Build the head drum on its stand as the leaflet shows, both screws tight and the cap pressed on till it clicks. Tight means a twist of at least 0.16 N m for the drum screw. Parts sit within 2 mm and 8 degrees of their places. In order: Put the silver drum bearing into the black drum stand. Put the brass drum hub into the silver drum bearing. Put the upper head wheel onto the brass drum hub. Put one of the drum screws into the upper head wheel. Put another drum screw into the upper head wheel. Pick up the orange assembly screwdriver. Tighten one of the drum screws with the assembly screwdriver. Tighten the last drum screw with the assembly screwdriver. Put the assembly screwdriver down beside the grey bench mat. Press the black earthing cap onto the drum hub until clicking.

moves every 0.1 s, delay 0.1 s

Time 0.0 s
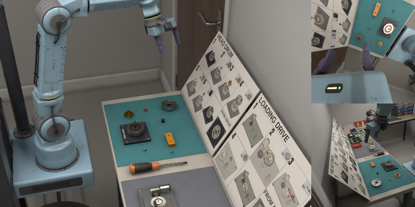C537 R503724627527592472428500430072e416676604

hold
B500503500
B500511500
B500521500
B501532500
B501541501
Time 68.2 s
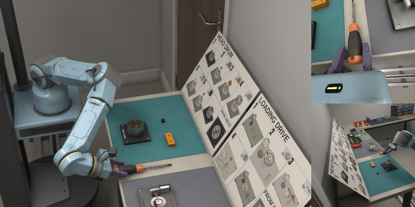C537 R469795548584550519522500402042e451741611

R501500499501500494500
R503499500503500488500
R504499500505500482500
R504500500506500479500
R504499500505500479500e475499480
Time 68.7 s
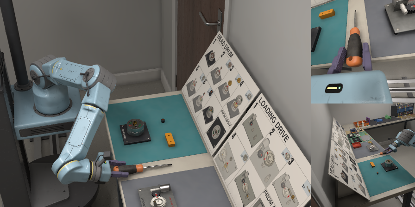C537 R471796548594526521522500402042e444741604

R505499500504500483500e478499483
R505499501503500488500e484499488
R506500502e491498494
R507500503500500498500e497498499
R507500503
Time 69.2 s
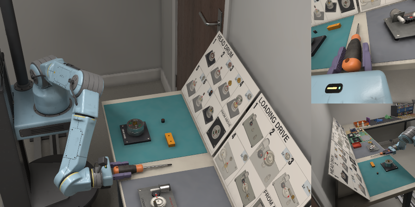C537 R474795549597506522522500402042e437740599

R506501502500500500460
R503500501500500500460
R501500501500500500461
hold
hold
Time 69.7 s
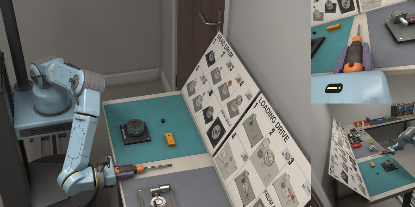C537 R476795549597506522522500402031e437740600

hold
hold
hold
R500492500500500501500
R500483501500500502500
R496470506498500508500
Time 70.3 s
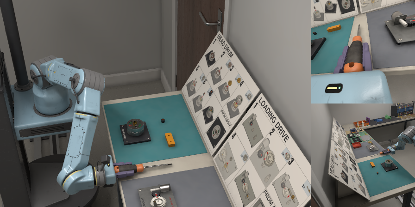C537 R476792550597507522522500402031e438737601

R493462512496500515500
R492457518494500522500
R493459522494499526500
R496460524493499528500e518465553
R498460526492500530500e520471556
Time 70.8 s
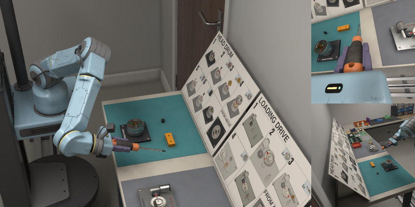C537 R472770559586548520523500403031e445716624

R503463528492500530500e519478556
R506463528492499530500
R511468526491494530500
R514472524490487529500
R518479517490475524500
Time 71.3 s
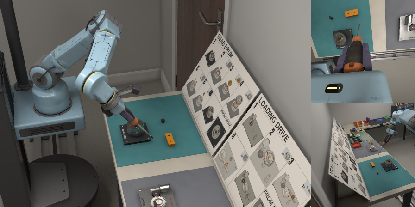C537 R476752573546588514532499405031e452707648

R520485511490463518500
R520490509491455512500e495500488
R519491512491453508500e497501492
R515494515491453506500
R511495518491452504500
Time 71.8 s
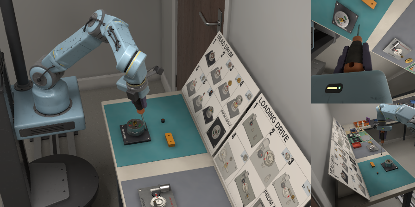C537 R486746580509598518591500458031e449706645

R507495521491452501500
R504496522491451500500
R499496522493452499500
R496497521494452498500e482479523
R491496520495451497500e478478521
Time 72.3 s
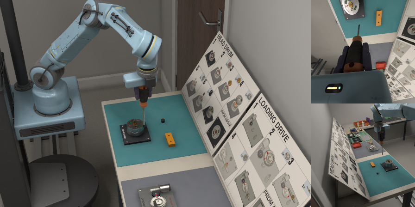C537 R487744591498600505588499547031e443697656

R489496519496450497500
R487497515498449498500
R487497513498449498500
R487497511499449499500
R486496510499449499500
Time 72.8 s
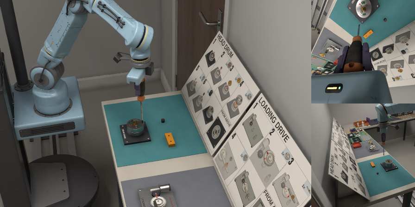C537 R481743599500600500513500599031e428687661

R487498508500448500500
R487499506500449500500
R489502505500453500500
R491505504500460500500
R494508502500473500500
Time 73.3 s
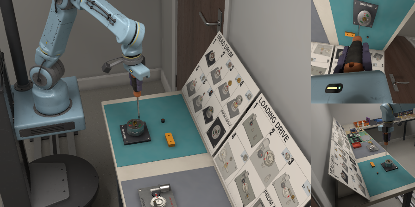C537 R475743603500600500431500572031e419682661

R497509500500487500500
R499505500500495499500
hold
hold
R500500500
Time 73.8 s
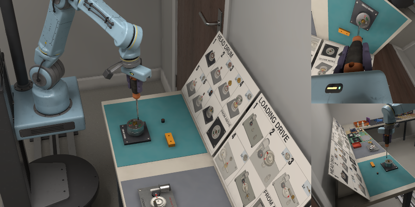C537 R474746603500600500422500563031e418682660

hold
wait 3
R495505497500497500500
R491509497499495500500
R493510497500494500500
R498510499500495500500
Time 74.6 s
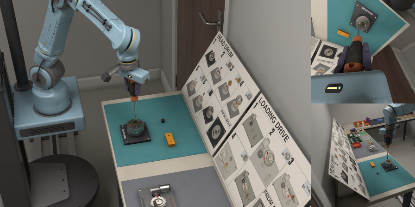C537 R472748602501600500419500559031e417682660

R501509499500497501500
R500506500500502500500
R502504503500521500500
R502503505500541500500
R505503506500550501500e510502510
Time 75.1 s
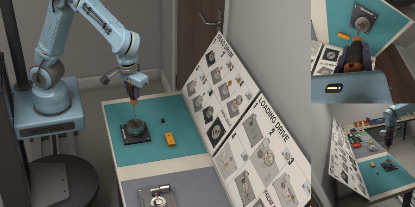C537 R472751603501600500431500572031e417682660

R507503505500551501500
R508503504500553501500
R507503502500554500500
R507503499501555500500
R509503497501556501500
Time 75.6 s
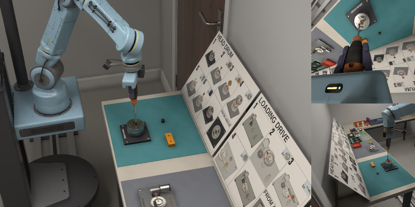C537 R476751605501600500530499595031e424684665

R508503496500558501500
R507503494500558501500e522510510
R506503492500560501500
R505503492500559501500
R503503492499559501500
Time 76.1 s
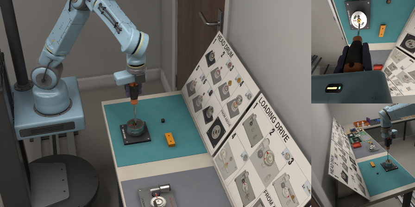C537 R479752602500600501598500518031e435689669

R501503491499560501500
R500503491499560501500e527518510
R496503490500560500500e528520510
R494503491500560500500
R494503493499560501500
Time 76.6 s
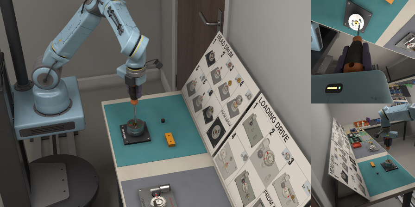C537 R478751597501600501559500419031e448698673

R494503495499559502500
R492503497499559501500
R489503498499560500500e528529508
R490503500499560501500
R493502500500554502500
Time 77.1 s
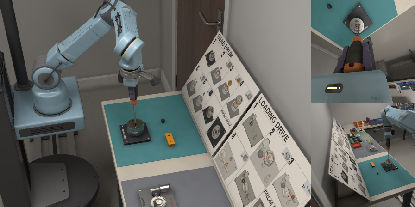C537 R474751596501600501454501411031e461711676

R495498501499533501500
R499494500499506501500
R503491498499475500500
R507490497500452500500
R509490499500443500500
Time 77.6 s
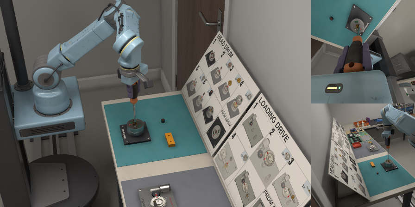C537 R474748596500600500462500407031e459708675

R509491501500441499500e473473493
R508494503500441499500
R508498505500442500500
R507499506500441500500
R505499508500441500500
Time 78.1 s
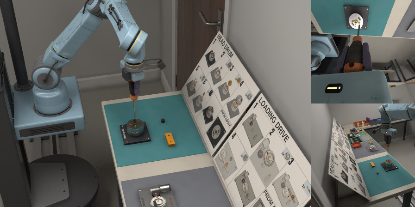C537 R479746597500600500566500425031e444695671

R503499509500441500500
R502500510499442500500
R499500510499441500500e480487496
R497499508500441500500
R496500507500442500500
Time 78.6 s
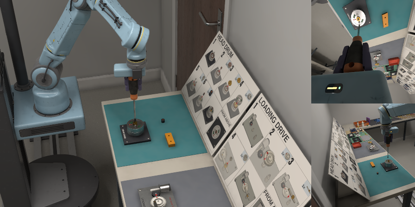C537 R479746602500600500596500527031e432687668

R494499506500442500500
R493499506499444500500
R492500504499446500500
R492499501500447500500
R492500499500448500500
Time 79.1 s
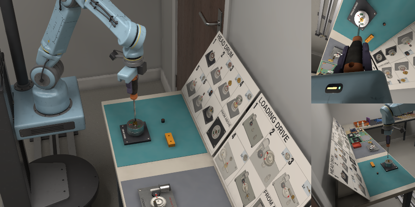C537 R476746605500600500525500597031e422683665

R495500499500462500500
R497499500500483500500
hold
hold
hold
hold
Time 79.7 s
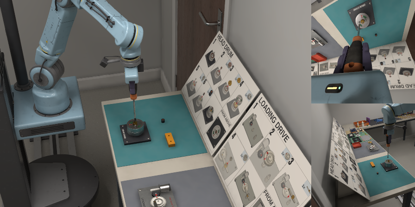C537 R474746604500600500491500600031e420682663

hold
R497504498500478500500
R493509497499457500500
R491510495499450499500
R494508494500449499500
R497508494500458500500
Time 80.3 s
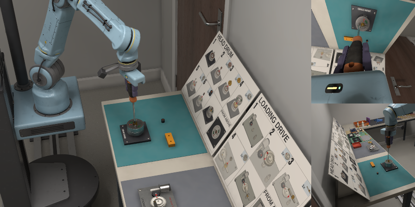C537 R471750602500600500430500571031e417681660

R499508497500478500500
R500506501500503500500
R502503503500528500500
R505502505500544501500e509502509
R507503505500551501500e511503510
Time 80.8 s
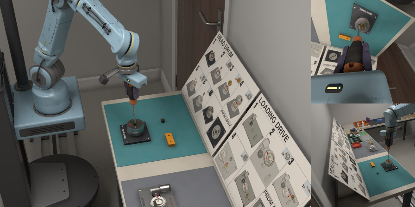C537 R471752603501600500435500576031e417682660

R507503505500552500500e511503509
R508503503500553500500
R509503502500555500500
R509503500500555500500
R510503498500556500500
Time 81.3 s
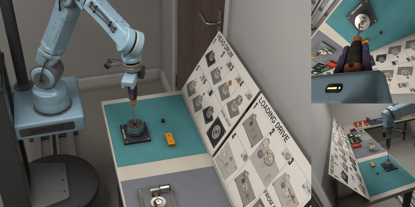C537 R476752604500600500536500593031e424684665

R509503497500558500500
R509503495500560500500
R506503493500561499500e523512509
R506503492500560500500
R503503491500559500500
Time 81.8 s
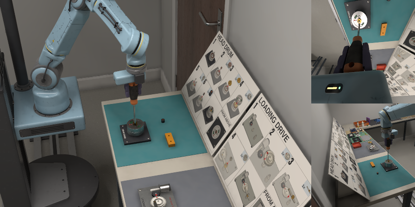C537 R479752602500600500599500511031e435689669

R502503491500560500500
R500503492499560500500
R498504493499560500500e526518511
R496504492500561500500e528521511
R494504493500561500500e528522509
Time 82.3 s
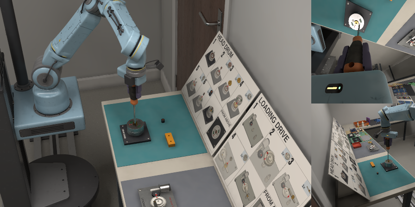C537 R479752598500600500563500423031e445696672

R493504496499560500500e526524510
R492504498499560500500e526526510
R493504500499561501500e527529509
R493504501500561501500e528531508
R494502503499549500500
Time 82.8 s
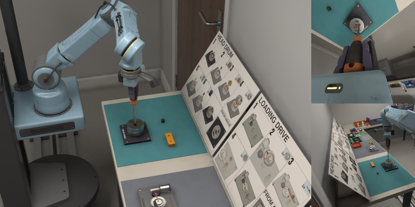C537 R474752596500600501448501414031e461711676

R497498502499525500500
R501494500499497500500
R505490498500467500500
R508489499500448500500
R509490500500442500500
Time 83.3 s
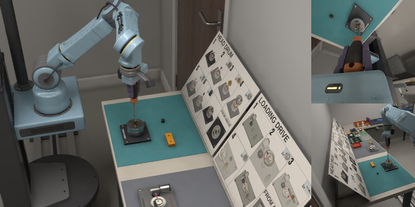C537 R475748596500600500469500405031e457706675

R509492502500442500500
R507495503500441499500e475478492
R506498505500441499500
R506500506500441500500
R504499507500441500500
